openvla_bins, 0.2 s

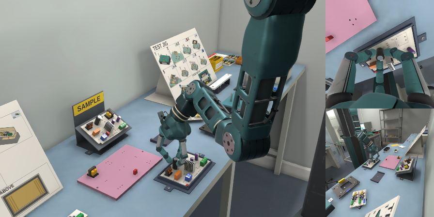R 41 164 1123, 2 90 44, 100 -1 -3, 23, tips 0 -19 152, 17 10 152, -19 11 152. Base. Camera 692, 0 -90 -44

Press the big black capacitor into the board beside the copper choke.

128 125 126 128 128 128 86 128 120 128 136 132 128 121 132 128 128 128 128
